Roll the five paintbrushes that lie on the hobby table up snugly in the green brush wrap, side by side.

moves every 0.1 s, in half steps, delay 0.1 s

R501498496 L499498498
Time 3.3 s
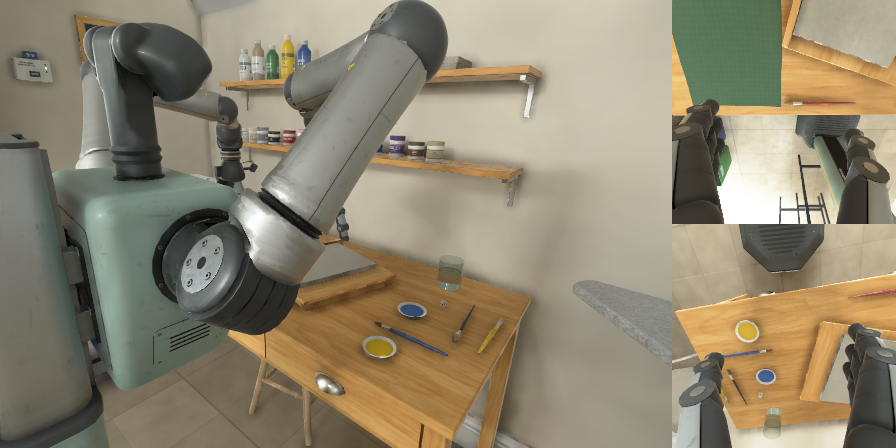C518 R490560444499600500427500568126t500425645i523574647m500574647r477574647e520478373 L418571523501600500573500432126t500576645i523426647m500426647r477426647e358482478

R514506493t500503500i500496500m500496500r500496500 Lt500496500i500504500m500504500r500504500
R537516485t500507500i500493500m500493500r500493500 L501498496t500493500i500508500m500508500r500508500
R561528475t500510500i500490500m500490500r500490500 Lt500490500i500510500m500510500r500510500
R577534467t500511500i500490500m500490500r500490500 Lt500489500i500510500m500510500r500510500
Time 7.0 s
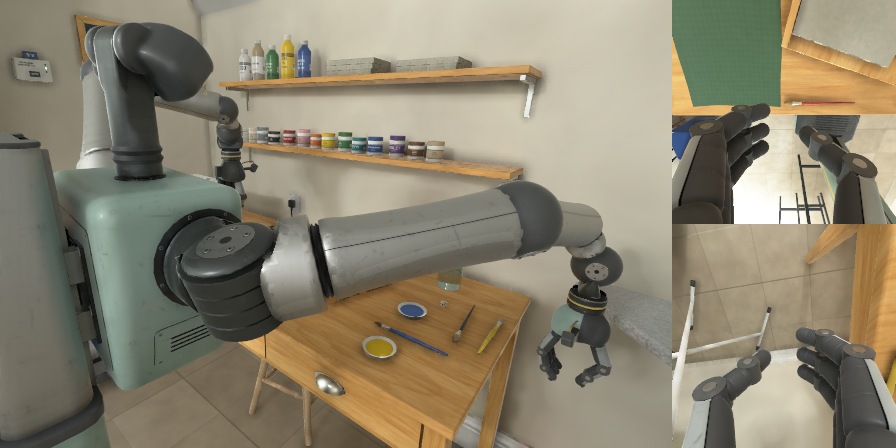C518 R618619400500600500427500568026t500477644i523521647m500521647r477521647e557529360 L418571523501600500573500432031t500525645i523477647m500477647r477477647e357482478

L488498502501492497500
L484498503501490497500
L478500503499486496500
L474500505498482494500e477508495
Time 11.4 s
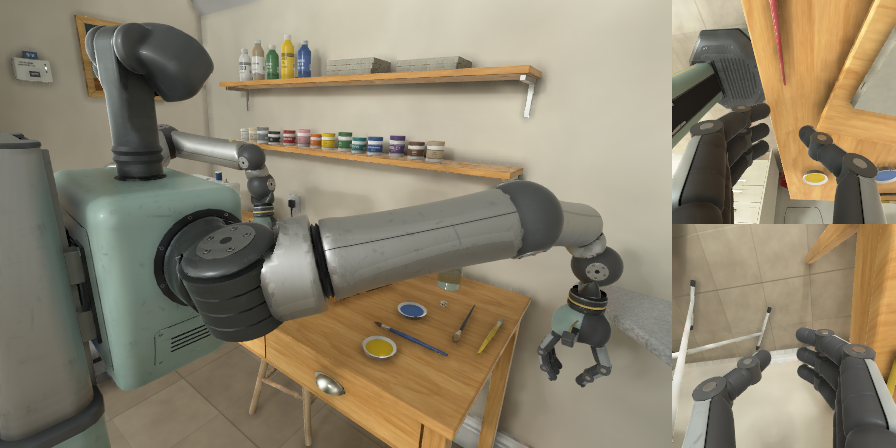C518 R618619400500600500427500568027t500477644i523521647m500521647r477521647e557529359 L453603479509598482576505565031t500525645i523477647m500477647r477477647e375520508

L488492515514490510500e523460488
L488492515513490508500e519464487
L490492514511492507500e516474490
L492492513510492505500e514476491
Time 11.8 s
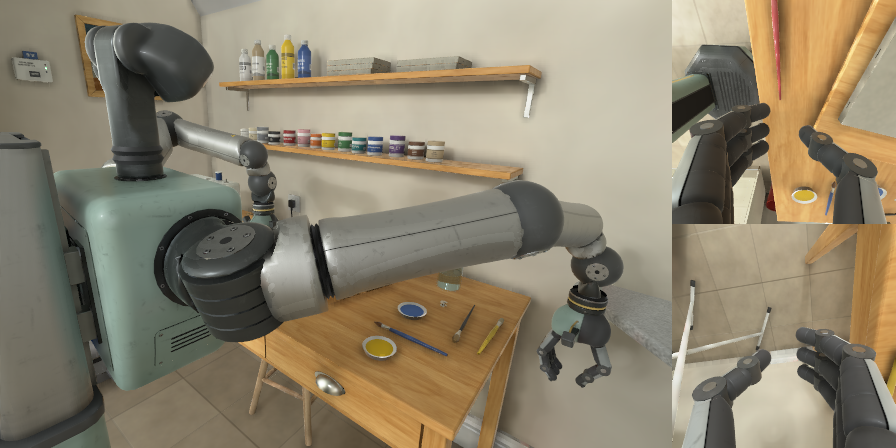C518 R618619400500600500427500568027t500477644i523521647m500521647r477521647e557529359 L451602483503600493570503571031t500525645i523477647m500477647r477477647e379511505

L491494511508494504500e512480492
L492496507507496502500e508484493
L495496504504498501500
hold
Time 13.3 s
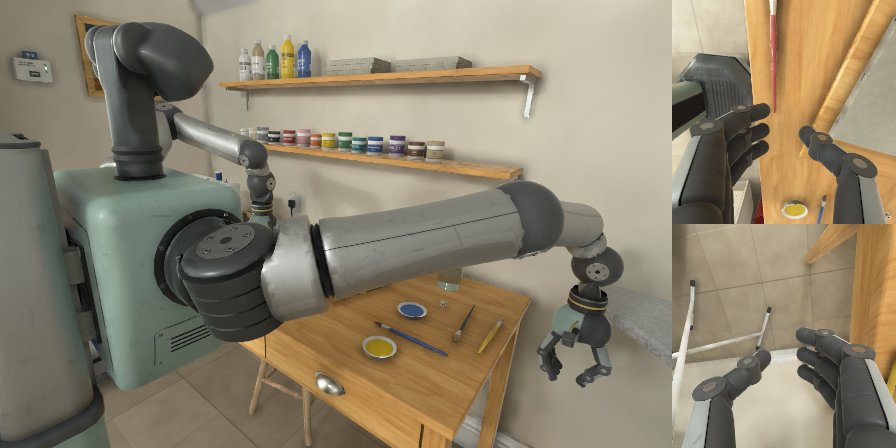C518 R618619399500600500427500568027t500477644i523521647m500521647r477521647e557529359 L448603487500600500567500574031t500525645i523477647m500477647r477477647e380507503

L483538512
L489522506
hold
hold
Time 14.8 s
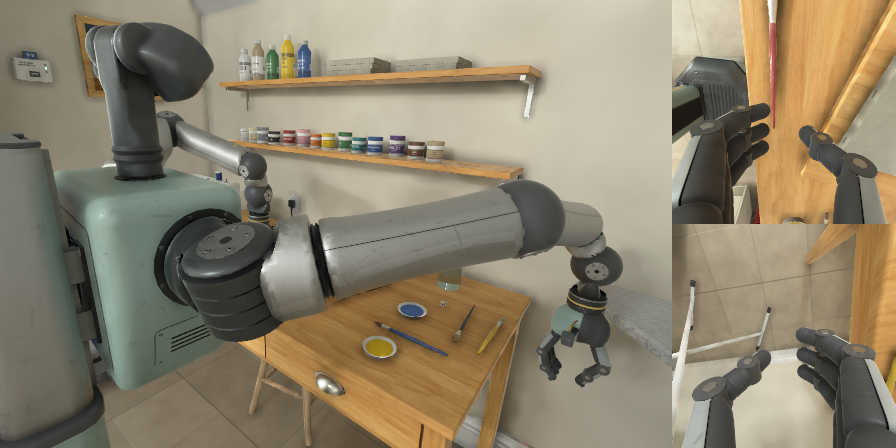C518 R618619400500600500427500568027t500477644i523521647m500521647r477521647e557528359 L446610489499600500566500575031t500525645i523477647m500477647r477477647e379512505

B516525506
B524537509
B528544511
B530547512
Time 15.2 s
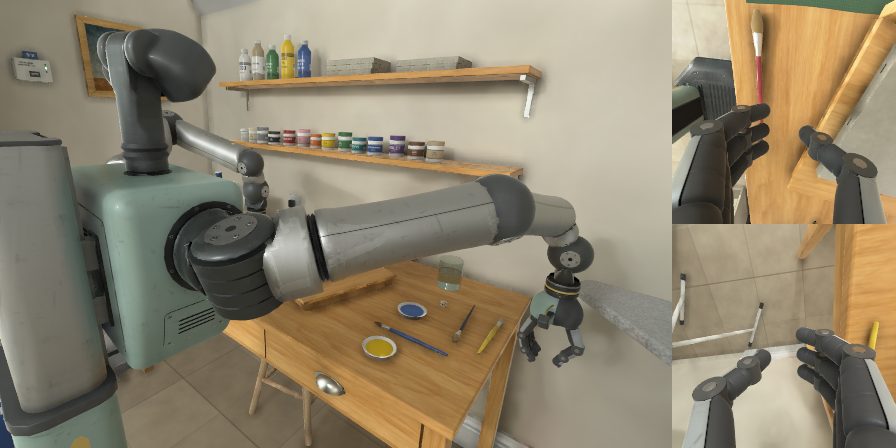C518 R614619418500600500425500566027t500477644i523521647m500521647r477521647e554529373 L440610503499600500565500576031t500525645i523477647m500477647r477477647e374512516

B529546512
R499498490502500499500 B527541511
B521531508
B513519505
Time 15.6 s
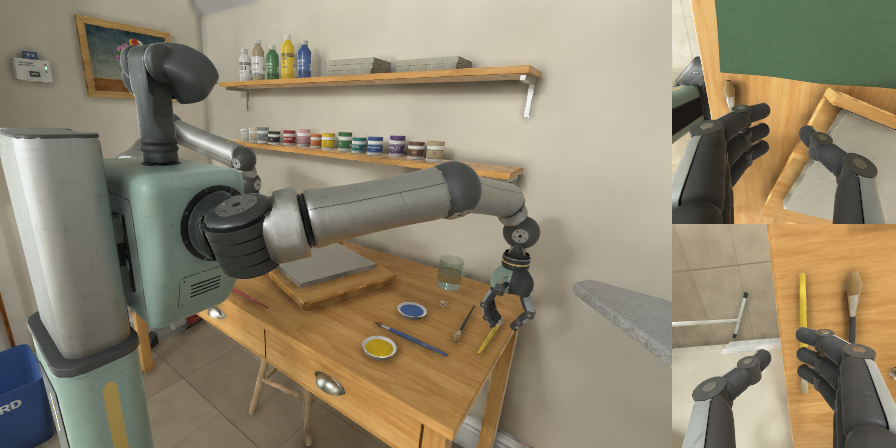C518 R606619447500600500423500564027t500477644i523521647m500521647r477521647e548528400 L429610527500600500562500579031t500525645i523477647m500477647r477477647e363512537

B504507502
hold
R501498491
hold
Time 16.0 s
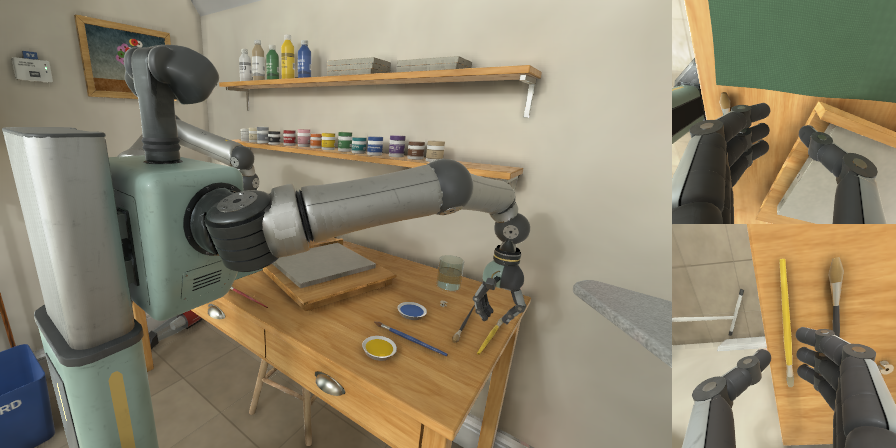C518 R605619451500600500423500563027t500477644i523521647m500521647r477521647e547528406 L427610530499600500562500579031t500525645i523477647m500477647r477477647e360512543

hold
hold
hold
hold
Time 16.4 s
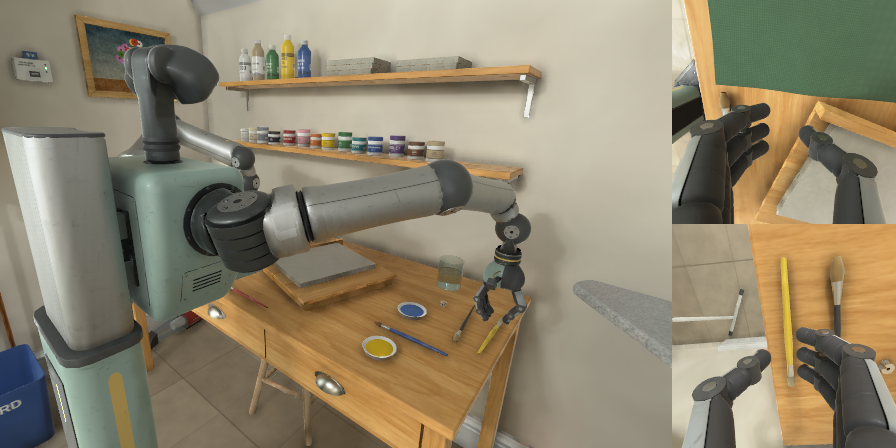C518 R605619452500600500422500563027t500477644i523521647m500521647r477521647e547528407 L428610530499600500561500579031t500525645i523477647m500477647r477477647e360512542

hold
hold
hold
R497500499
Re501498508 L497500499e508494504
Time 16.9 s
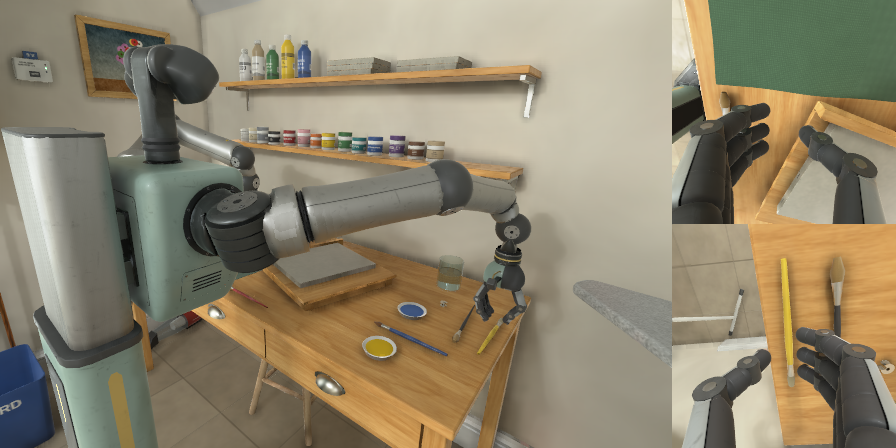C518 R605619452500600500423500563027t500477644i523521647m500521647r477521647e547528407 L428610530499600500561500579031t500525645i523477647m500477647r477477647e360512542

Re501492508 Le511488507
Re501490510 Le513486508
Re501490510 Le513486508
Re501488510 Le513482508
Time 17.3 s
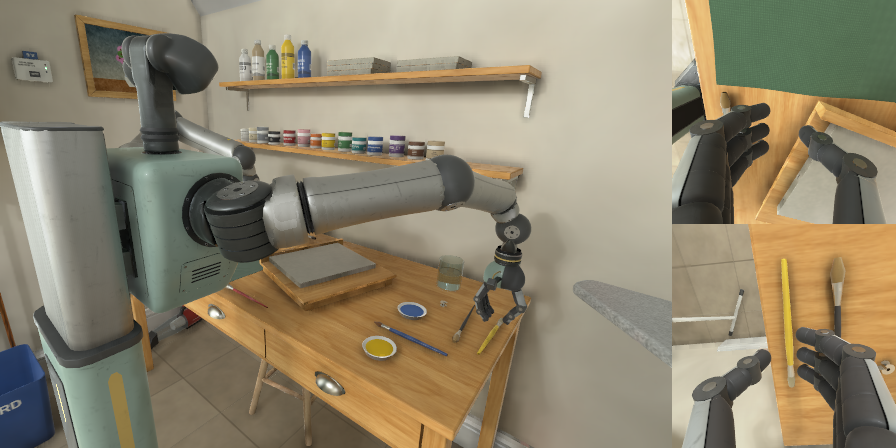C518 R605619451500600500423500563027t500477644i523521647m500521647r477521647e547526407 L428610530499600500561500579031t500525645i523477647m500477647r477477647e361510544

Re501488510 Le513482508
Re501488510 Le513484508
Re499490511 Le513486508
R497496499e499492511 L497498499e511486507
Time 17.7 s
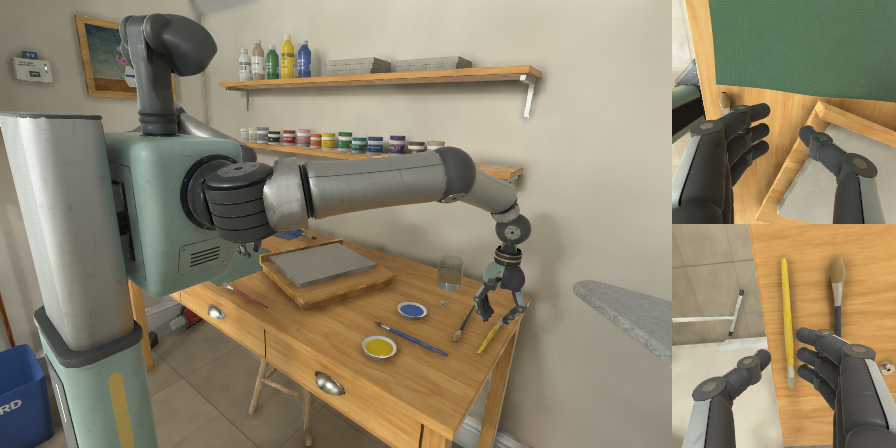C518 R605619451500600500423500563027t500477644i523521647m500521647r477521647e547523408 L428610530499600500561500579031t500525645i523477647m500477647r477477647e364506545

Re499496511 Le508492504
hold
hold
hold
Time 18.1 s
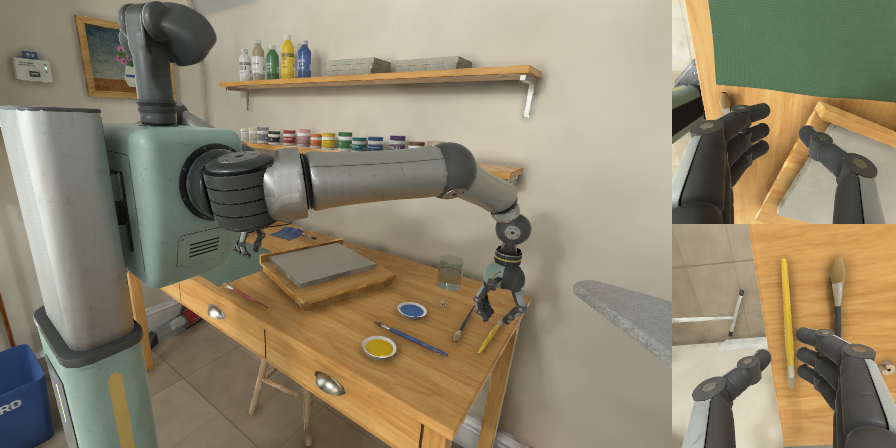C518 R605619451500600500423500563027t500477644i523521647m500521647r477521647e548521408 L428611530499600500562500579031t500525645i523477647m500477647r477477647e365504546

hold
hold
L501502478
L501506455
L503512434
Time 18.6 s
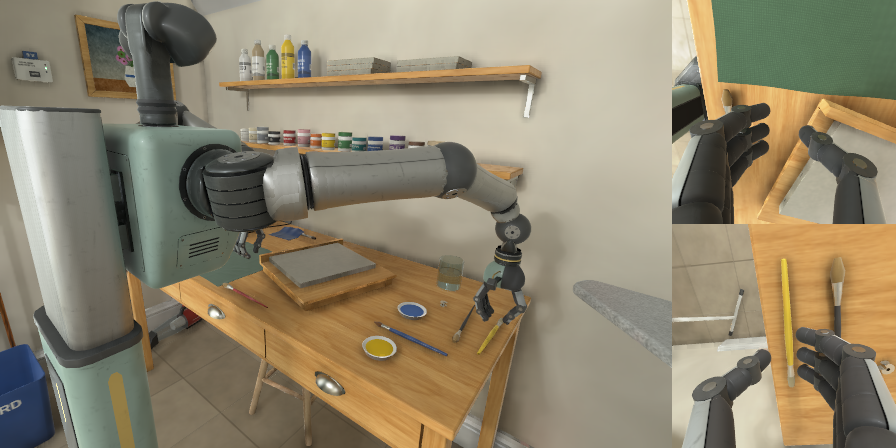C518 R605619451500600500423500563027t500477644i523521647m500521647r477521647e548521408 L428611527499600500562500579031t500525645i523477647m500477647r477477647e366504546

R497498499 L506516420e548518509
L507518411e560530509
L505518410e569524504
L506518411499502498500e575516497
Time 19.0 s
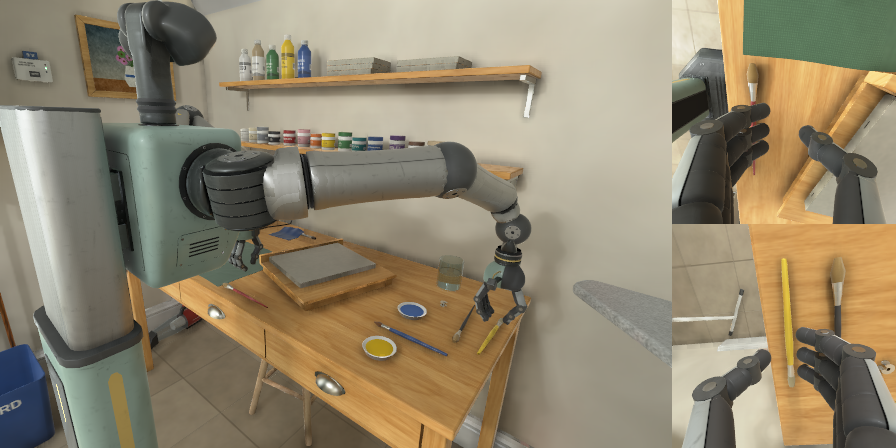C518 R605619451500600500423500563027t500477644i523521647m500521647r477521647e548521408 L429615510499600501561500579031t500525645i523477647m500477647r477477647e376507547

L506516418
L504512437
L502508457
L499504477
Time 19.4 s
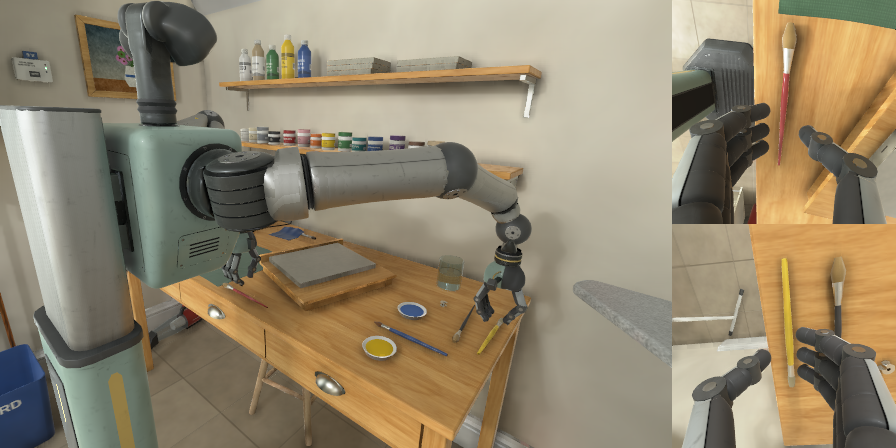C518 R605619451500600500423500563027t500477644i523521647m500521647r477521647e548521408 L431618494500600501562500578031t500525645i523477647m500477647r477477647e393511546

hold
hold
hold
hold
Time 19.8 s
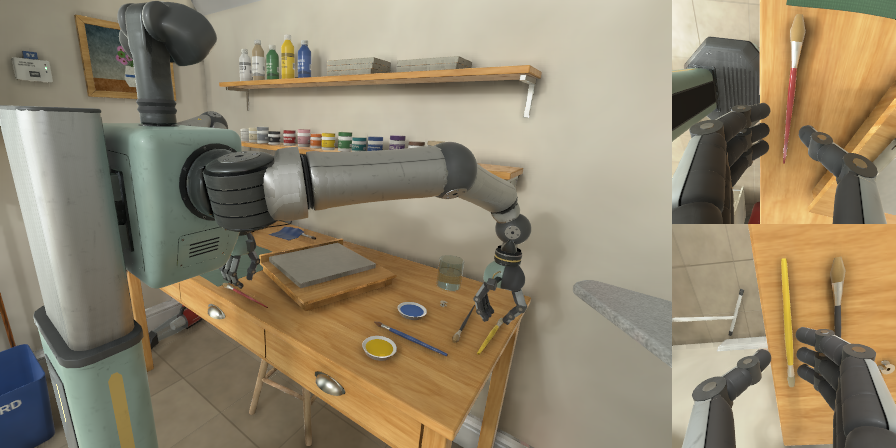C518 R605619451500600500423500563027t500477644i523521647m500521647r477521647e548521408 L431619492500600500562500578031t500525645i523477647m500477647r477477647e396511545

hold
R496518508 L499520504
R496540514e492544532 L499542511
R496550514e493556534 L500552513
R497548510e492554532 L499550509
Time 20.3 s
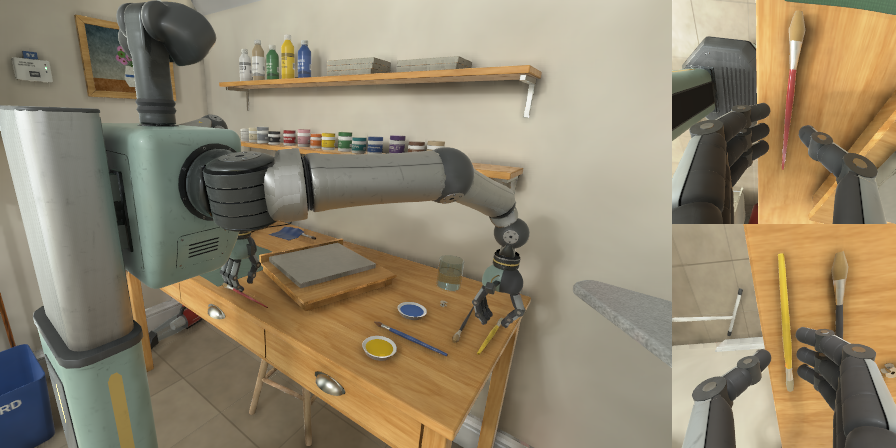C518 R605623453500600500423500563027t500477644i523521647m500521647r477521647e547525411 L431623493500600500562500578031t500525645i523477647m500477647r477477647e396515546

R495538504 L498538501
R496528499 L496528499
R497518499 L497520499
R497514499 L497516499
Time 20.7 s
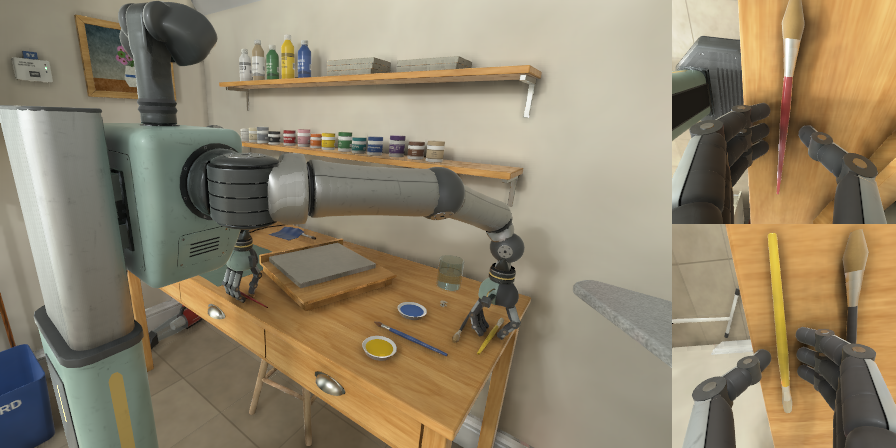C518 R605633454500600500423500563027t500477644i523521647m500521647r477521647e546533415 L432632495500600500562500578031t500525645i523477647m500477647r477477647e397522546

R497516499 L497518499
Li500499501m500499501r500499501
Rt500500501
Ri500502501m500502501r500502501 Lt500496499i500501500m500501500r500501500
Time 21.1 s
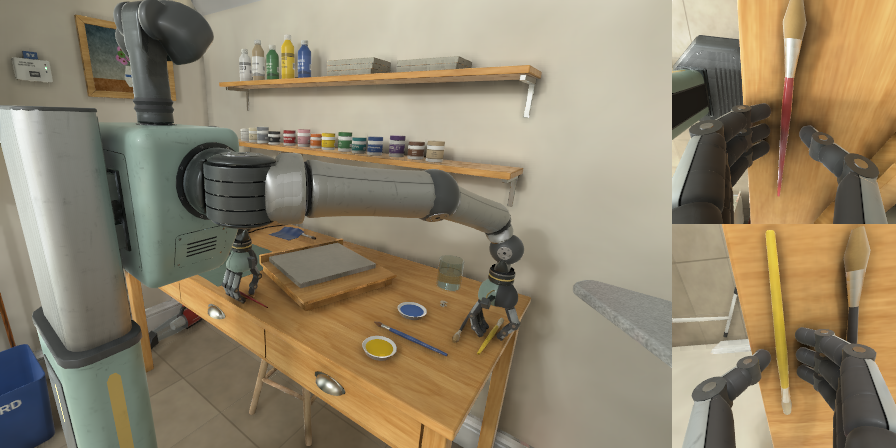C518 R605633454500600501423499564026t500477644i523521646m500521646r477521646e545534416 L431633494501600501562499578031t500526645i523478646m500478646r477478646e397523547

L498516501t500493499i500502500m500502500r500502500
R497510499 L498510501
R497504499t500501501i500500501m500500501r500500501 L500504500
R497504497500498500500t500504501i500497501m500496501r500496501 Li500502500m500502500r500502500
Rt500505500i500496500 Li500502500m500502500r500503500
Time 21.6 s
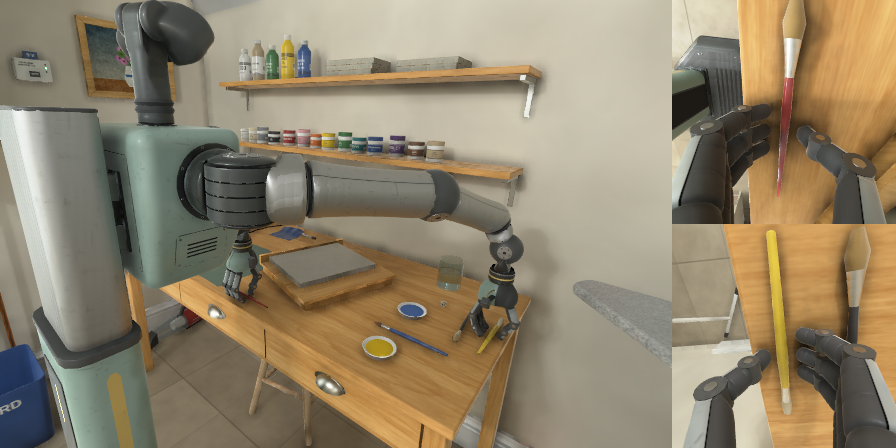C518 R605633454500600500423500563026t500477645i523521646m500521646r477521646e545534416 L431633495500600500562500578026t500522644i523478646m500478646r477478646e397523547

Rt500506500i500495500m500495500r500495500 Li500502500m500503500
Rt500507500i500495500m500494500r500494500 Li500502500
Ri500495500m500494500r500494500 Lt500498500i500502500
Rt500506500i500495500m500495500r500494500 Li500502500r500502500
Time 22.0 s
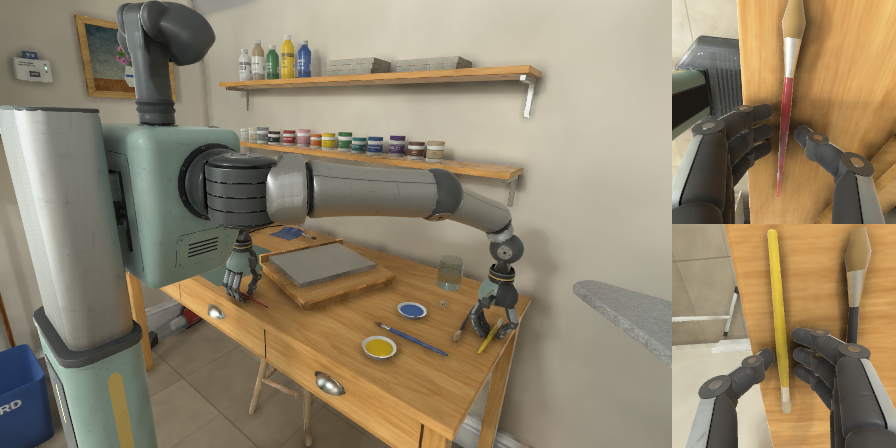C518 R605633454500600501422500563018t500481645i523517647m500517647r477516647e546534415 L432633495500600500562500578022t500520644i523480646m500480646r477480646e397523547

Rt500507500i500495500m500494500r500494500
R494506500t500502499i500495500m500494500r500494500 Lt500498500m500502500
Rt500503498i500499499m500499499r500498499 Li500501500r500502500
Rt500507497i500498498m500498498r500497498
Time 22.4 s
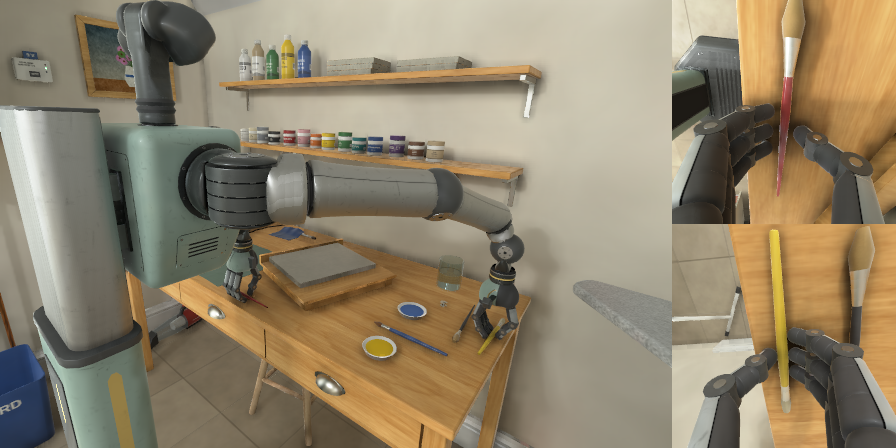C518 R605632454501600500422500563011t500483646i523513647m500512648r477511648e546533415 L432633495500600500562500578021t500519644i523481646m500481646r477481646e397523547

Rt500509497i500499499
Rr500498499
hold
Ri500497499
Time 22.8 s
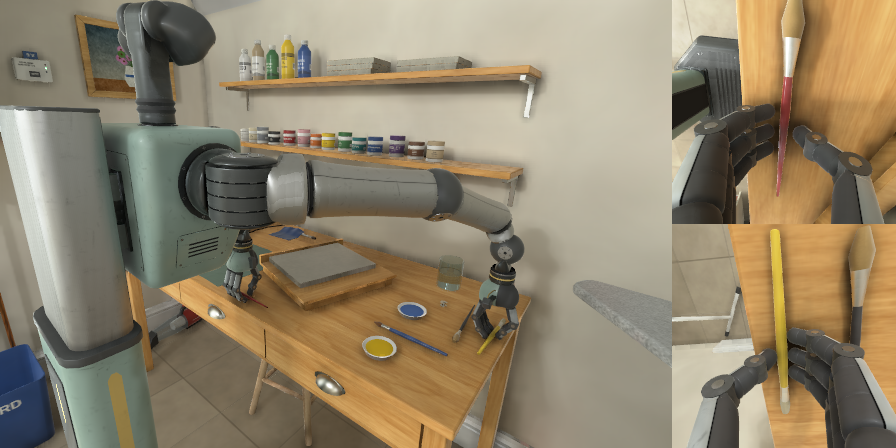C518 R605633454501600500422500563011t500484645i523513646m500512646r477511647e546534415 L432633495500600501562500578019t500519644i523482646m500482646r477482646e397523547

hold
hold
L497502499
hold
Lt500498499i500502500m500501500r500501500
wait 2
L498500501t500499500
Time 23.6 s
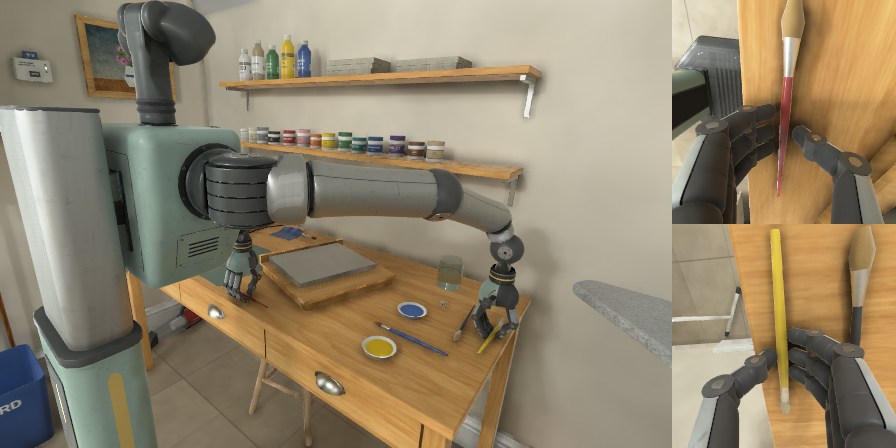C518 R605633454501600500422501563010t500484645i523513646m500512646r477511647e546534415 L432633494500600500562500578017t500518643i523483645m500483645r477483645e397523546

hold
Lt500499500
Lm500501500
Lr500501500
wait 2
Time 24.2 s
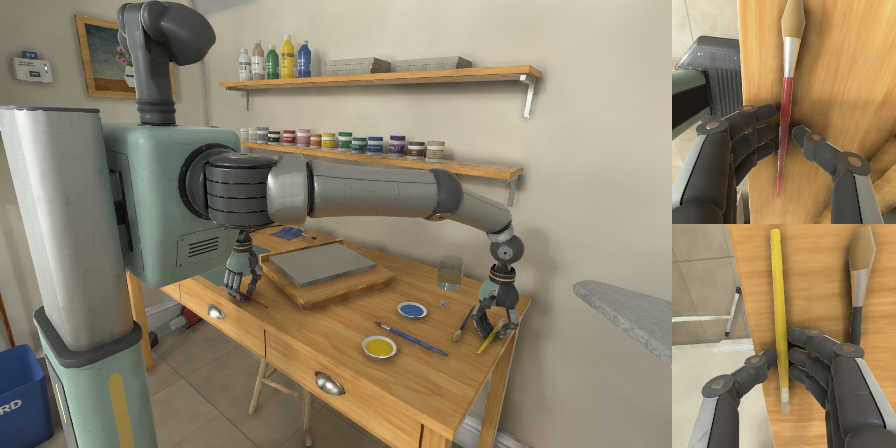C518 R605633454501600500422501563010t500484645i523513646m500512646r477511647e546534415 L431633495500600500562500578016t500518643i523483646m500483646r477483646e397523547

Lt500498500
hold
Li500501500
Lm500501500
Li500502500
Lm500502500r500502500
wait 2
Lt500497500
hold
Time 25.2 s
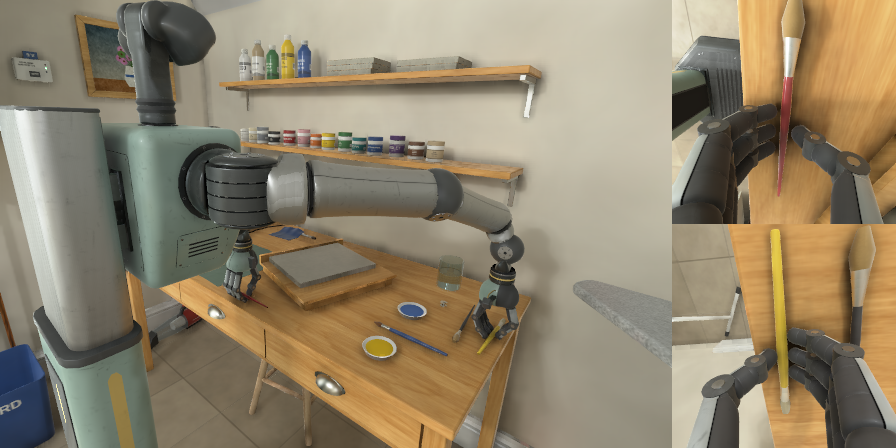C518 R605633454501600500422500563010t500484645i523513646m500512646r477511647e546534415 L431633495500600500562500578016t500517644i523484646m500484646r477484646e397523547

Lt500497499
Li500502500m500502500r500502500
hold
hold
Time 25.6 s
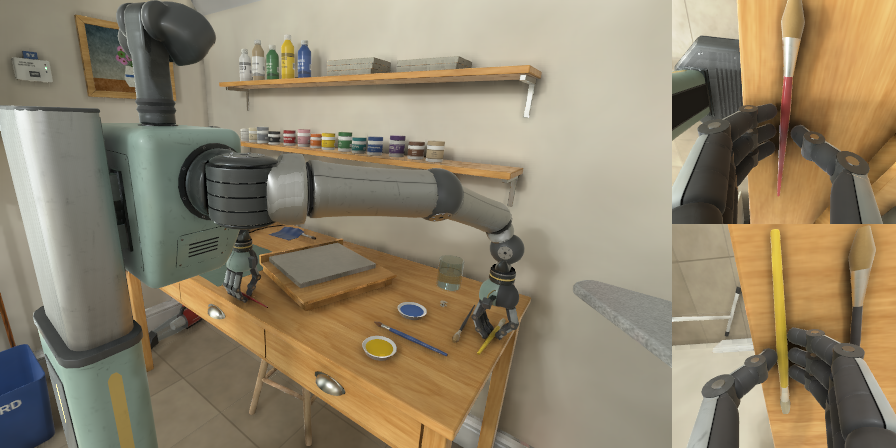C518 R605633454501600500422501563010t500484645i523513646m500512646r477511647e546534415 L431632495500600500562500578015t500517644i523484646m500484646r477484646e397523547

R492502501 L498500501
R492498501 L498498501
R494490500
R493480498 L499496498
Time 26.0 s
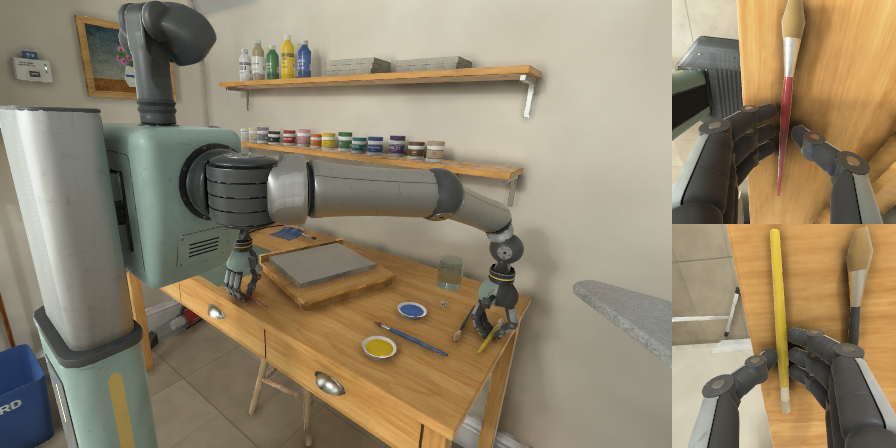C518 R605632454500600500422500563010t500484645i523513646m500512646r477512647e546533415 L431632495500600500562500578015t500517644i523484646m500484646r477484646e396523547

R489464498500498500500 L497492499
R480454498500492500500 L497490499
R466458501500480500500 L497492499
R454472503500470500500 L497492499
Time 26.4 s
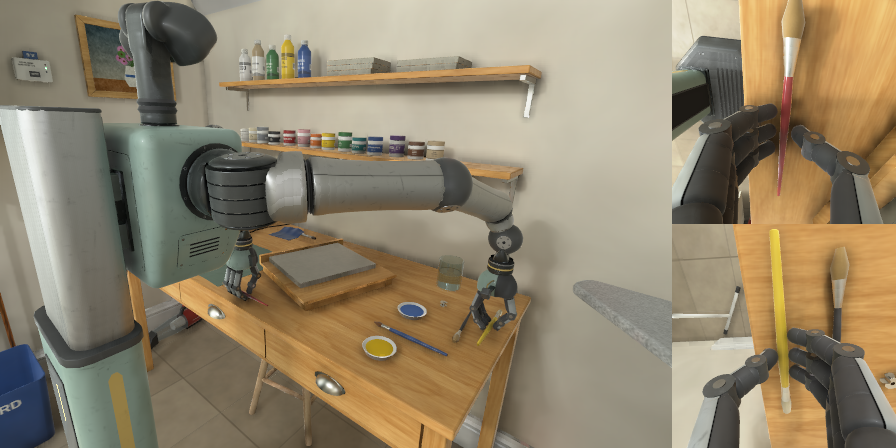C518 R603625455500600500419500559010t500484645i523513646m500512646r477512647e547528410 L432631495500600500562500578015t500517644i523484646m500484646r477484646e396522547

R446480504498464501500 L502482499e496482501
R442482505499462503500 L505474502e497474499
R442480505501464502500r500496499 L505470502e496474499
R444480504500464500500 L507470502e496476499
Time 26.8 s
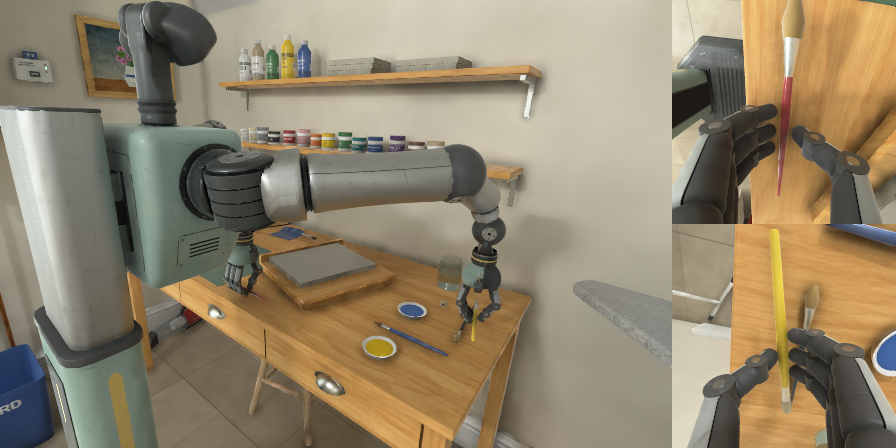C518 R591621456500600500406500535010t500484645i523513646m500512646r477512647e549521401 L432627495500600500562500578015t500517644i523484646m500484646r477484646e396518546

R444480504500464500500 L520474502e507478496
R443482507500464500500 L534476505
R445482506501464502500 L541476507
R444482504499464503500 L541474509500502500500
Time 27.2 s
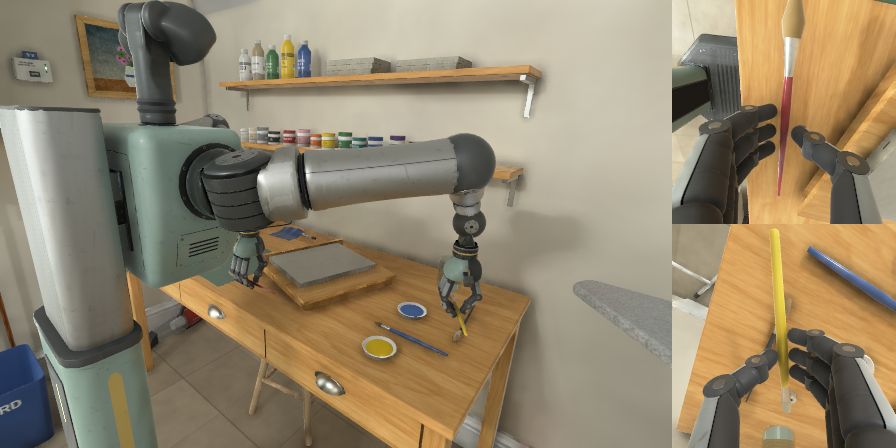C518 R579617457501600500400501507010t500484645i523513646m500512646r477512647e549517395 L438621496500600500562500578015t500517644i523484646m500484646r477484646e397513545

R444480504498464501500e497480497 L541476509
R442480505500464500500e497480497 L541478507
R439480506500464500500 L541478507
R439480506500464500500 L543476508
